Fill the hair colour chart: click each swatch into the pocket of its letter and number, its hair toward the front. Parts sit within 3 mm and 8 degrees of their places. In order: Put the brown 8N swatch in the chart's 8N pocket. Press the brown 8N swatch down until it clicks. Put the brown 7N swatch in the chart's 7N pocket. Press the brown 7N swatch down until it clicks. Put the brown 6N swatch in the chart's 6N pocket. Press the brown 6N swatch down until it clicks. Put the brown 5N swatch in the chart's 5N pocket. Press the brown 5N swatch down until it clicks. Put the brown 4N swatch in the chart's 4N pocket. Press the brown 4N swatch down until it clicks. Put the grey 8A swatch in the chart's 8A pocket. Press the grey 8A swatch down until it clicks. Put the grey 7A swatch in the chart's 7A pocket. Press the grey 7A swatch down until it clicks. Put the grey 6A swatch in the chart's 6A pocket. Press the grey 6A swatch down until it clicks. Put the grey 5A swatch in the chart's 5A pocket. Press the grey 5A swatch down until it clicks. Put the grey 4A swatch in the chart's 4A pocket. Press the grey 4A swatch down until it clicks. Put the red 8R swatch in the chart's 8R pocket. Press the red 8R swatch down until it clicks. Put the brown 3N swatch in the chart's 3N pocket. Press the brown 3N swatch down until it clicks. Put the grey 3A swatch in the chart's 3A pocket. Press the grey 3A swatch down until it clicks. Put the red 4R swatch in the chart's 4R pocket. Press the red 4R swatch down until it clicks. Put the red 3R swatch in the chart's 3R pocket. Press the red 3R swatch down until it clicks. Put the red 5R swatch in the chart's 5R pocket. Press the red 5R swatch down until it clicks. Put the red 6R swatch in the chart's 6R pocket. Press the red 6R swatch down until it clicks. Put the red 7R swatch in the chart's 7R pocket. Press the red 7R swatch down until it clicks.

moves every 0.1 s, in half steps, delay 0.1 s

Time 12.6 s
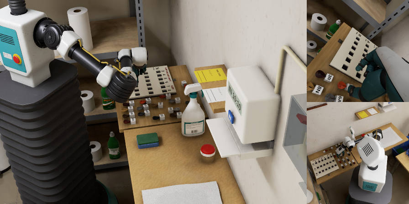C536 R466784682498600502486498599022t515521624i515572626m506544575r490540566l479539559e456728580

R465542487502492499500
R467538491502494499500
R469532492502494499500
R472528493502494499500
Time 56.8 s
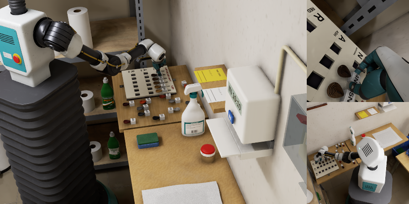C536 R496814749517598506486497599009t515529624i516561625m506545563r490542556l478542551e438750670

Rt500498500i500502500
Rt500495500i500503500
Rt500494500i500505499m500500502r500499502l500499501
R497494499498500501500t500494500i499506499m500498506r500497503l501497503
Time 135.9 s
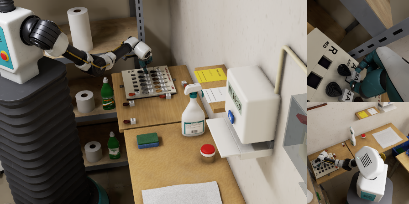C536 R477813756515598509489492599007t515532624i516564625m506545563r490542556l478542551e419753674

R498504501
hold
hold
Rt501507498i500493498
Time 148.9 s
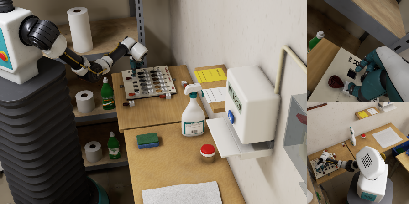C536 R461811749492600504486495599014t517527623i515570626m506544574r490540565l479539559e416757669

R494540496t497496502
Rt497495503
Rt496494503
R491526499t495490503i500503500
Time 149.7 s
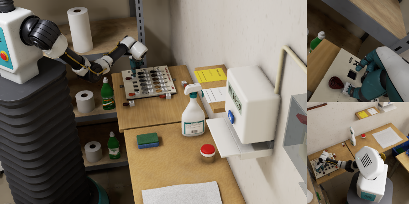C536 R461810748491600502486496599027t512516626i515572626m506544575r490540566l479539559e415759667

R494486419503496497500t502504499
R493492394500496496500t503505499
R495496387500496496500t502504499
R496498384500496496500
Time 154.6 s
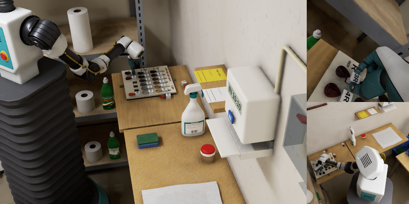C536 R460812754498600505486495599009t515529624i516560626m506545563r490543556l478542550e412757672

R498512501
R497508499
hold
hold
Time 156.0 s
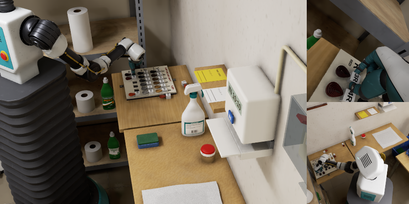C536 R460814754497600505486494599010t515529624i515562626m506545563r490543556l478542550e413758671

Rt500492500i500508499m500500502r500499502l500499501
R499494496t500491500i500508499m500501504r500496504l501498505
R499474496t500489501i500505500m500500505r500499505l500498504
R497458499t500489501i500501500m500500506r500499503l501498506
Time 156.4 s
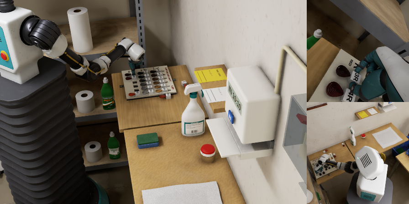C536 R460814754497600505486494599016t515527623i516570625m506546566r490540559l478540553e413758671

R494464519499500498500t500490501m500499505r500501505
R491484539499500496500t500497500l501500504
R492504535t500505500m500500502l500500502
R494514517499500496500t500507500m500500502r500500502
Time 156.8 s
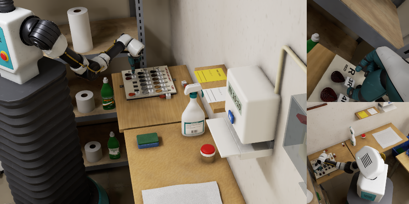C536 R459809758498600505486495599025t515517624i516570625m506544571r490541564l479539559e412755676

R496532500l500500501
R495544491
R493546488t498505500i499499500m500499501r500499501
hold
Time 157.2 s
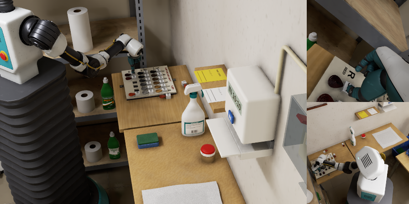C536 R459811759501600505486496599021t517522624i516570625m506544573r490541565l478539560e412754676

R494544496t498503501m500499501
Rt498502501
hold
R490528497i500495500
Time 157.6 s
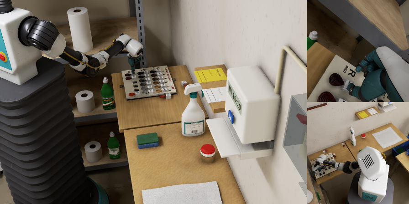C536 R460811758501600503486497599018t518524624i515570625m506543574r490540566l478539560e413754677

R492502503t497503500
R501484497504500500500t498503500i500495500
R513478484506504498500t500505500i501495500
R533480456504508494500t500504500i500495500
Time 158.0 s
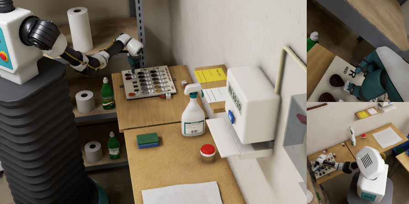C536 R460810758500600503486497599013t515526624i515565625m506543574r490540566l478539560e412756675

R550488428503512490500t500504500i500495500
R565492410501514487500t500504500i500495500
R572496405501514487500t500504500i501495500
R573498409501514487500t500504500i501494500
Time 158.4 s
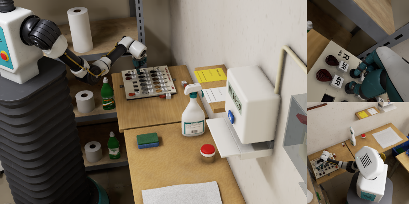C536 R471808744507600505494496600005t515531624i516559626m506543574r490540566l478539560e416761661

R573498409500516487500t500504500i501494500
R570498412500516487500t500504500i501494500
R569496411500516487500t500504500
R569498411499514485500t500504500
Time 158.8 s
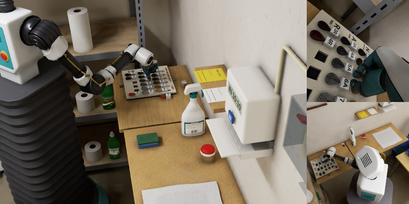C536 R487808726516599504505496600000t515536624i517553626m506543574r490540566l478539560e422763645

R571496410499514485500t500504500i500499500
R571498410497516486500t500505500
R571498410498516488500t500503500i500499500
R569498411498516488500t500505498i500494498m500500499r500500499l501500499
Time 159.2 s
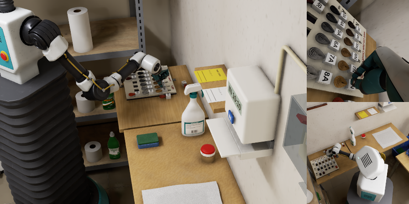C536 R502808707526597500515496599000t515539625i517552626m506543574r490540566l478539560e428761631

R571498410497514486500m500500497r500500497l501500497
R569498411497514486500
R571496410497516486500i501496499m500500497r500500497
R571496410495516487500m500500497r500501498l500501498
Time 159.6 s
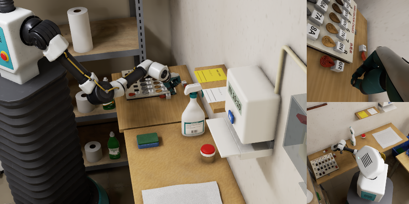C536 R518808689534594496525495597000t515539624i517550625m506543571r490540563l479539557e434756619

R572498412495516487500r500501498
R572498412495516487500
R571498410495516487500l500500499
R560498425496512489500t500504499
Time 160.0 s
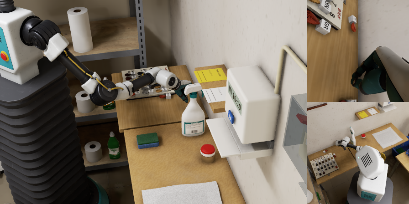C536 R533808670541591489535496594000t515539624i517550625m506543569r490541561l479540555e438750614

R538502452497508492500i500497499
R516502479496504495500
R504500492
hold
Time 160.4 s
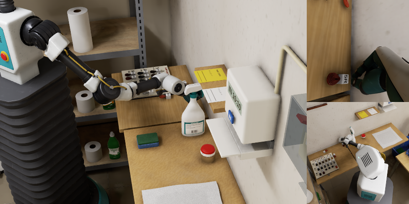C536 R541809661544588485539496592000t515539624i517551625m506543569r490541561l478540555e440749614

hold
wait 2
R497496503
hold
Ri501497499
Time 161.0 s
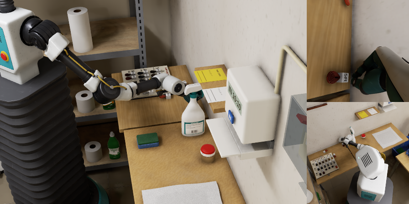C536 R541809661545588484539496592000t515539624i517551625m506543569r490541561l478540555e440749614

R496496501
hold
hold
R497508497502500499500
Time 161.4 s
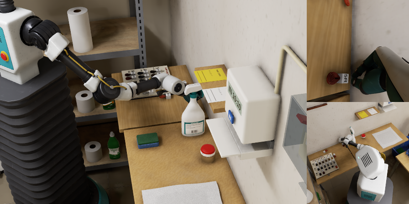C536 R541809661545588484539496592000t515539624i517551625m506543569r490541561l478540555e440749614

R496520495
R494520496t500503499
R496510500500502500500
R489502506
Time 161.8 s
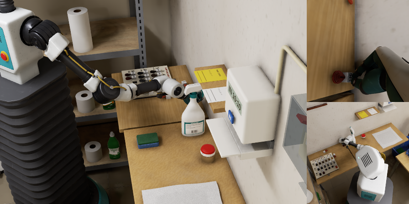C536 R541813661545588485540495592000t515539624i517551625m506543569r490541561l478540555e439750616

R481500513t501506498i501494498
R472500521t502511496i502489496m500501499r500501499
R464500528t502514495i502486494m500500497r500501498l500501498
R460500532i502486494r500500497
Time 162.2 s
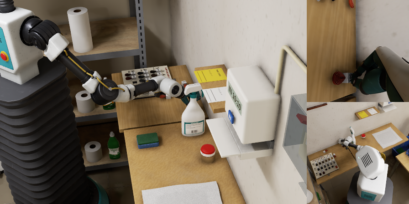C536 R536813664545588485540495591000t515540624i518550625m506544567r490542560l478540554e437752615

R461502533m500500497r500501497l501501498
R459502534t502514495m500501497r500501497l500501498
R459502532
R461496533i496492496m500501498r499501498
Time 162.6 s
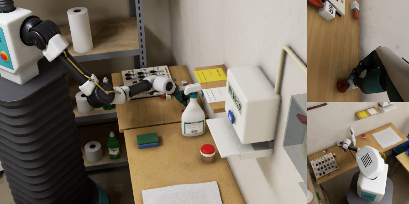C536 R529814671544588485540496591000t512547622i523544623m507544564r490542557l478542552e432756615

R462496531l500500499
R463496533
R463496533i499491496
R463498533
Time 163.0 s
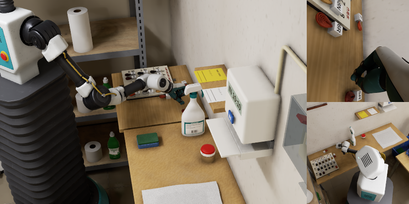C536 R522813677544588485540496591000t509547621i519545623m507545563r489543556l478542551e428759616

R464498530t506503500i499494498m500501499r500501499
R468498524t505495502i499504501m500501500r500501500
R477494519t506495502i500505502m500499504r500499503l501499503
R487484511m500498507r500498506l501498505
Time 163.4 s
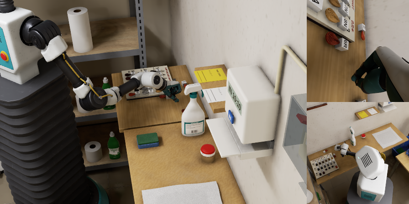C536 R516813682545588485540496591000t508543622i518545624m507545563r490543556l478542551e424762618

R496472506t506498501i501505502m500498507r500498506l501498505
R498476501m500499505r500499505l501499504
hold
R498496501t504499501i500502501
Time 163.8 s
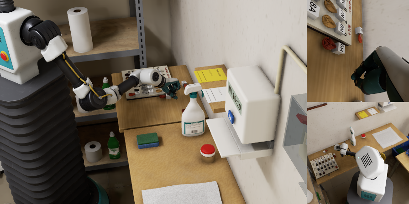C536 R515810683544588485540496591000t509544622i519547624m506543571r490541563l479539557e424761617

Rt504499500
Ri500501501m500500499r500500499l500500499
Ri501501501r500500498
R499496498m500501498l500500498
R511490490505502502500i501502501
R526484478510506505500r500500499
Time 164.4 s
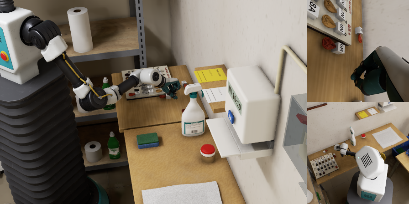C536 R516810682544589486541495591000t509544622i520546624m506544569r490541561l478540556e425761617

R549486459520512508500m500500499
R566492442527516509500i500502501
R574494435531520508500
R569494438530520506500t503498500
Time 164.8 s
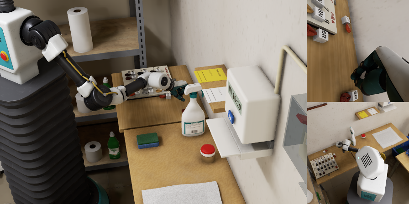C536 R528808672537593497550483585000t510544622i520547624m507544568r490541561l478539555e433754610

R548496457520516503500
R527498475511508502500
R508498493504504500500
hold
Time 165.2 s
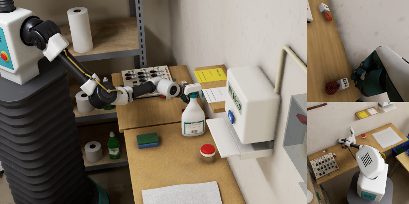C536 R536809666535593504557475578000t510543621i520546624m507544568r490541561l478539555e437750609

R496498501
hold
Ri501503501
R497506497
R494522489500498500500t502499501
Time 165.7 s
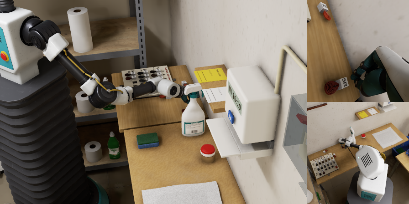C536 R536809666536593504557475578000t510543621i521546624m507544568r490541561l478539555e436750609

R493528488
R495520491
R497508497
hold
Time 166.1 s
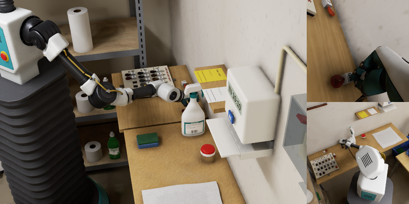C536 R535813664536593504556475579000t510542621i521546624m507544568r490541561l478539555e436751610

R497504499500500500500
Ri500503501
hold
R496504500
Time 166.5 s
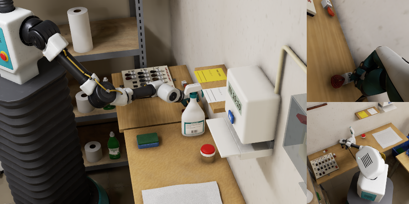C536 R535813664536593505556474579000t510542622i521546624m507544568r490541561l478539555e436751610

R491504505
R485502512
R475502520
R467502525
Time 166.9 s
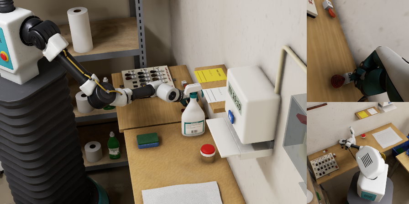C536 R533813666536593505556474579000t510542622i521546624m507544568r490541561l478539555e435752609

R462502531
R462502531
R464502530
R464502530
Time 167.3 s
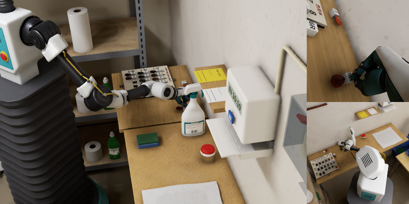C536 R527813672536593505556474579000t510542622i521546624m507544568r490541561l478539555e431755609

R464502530
R464502528
R470502524
R476500517
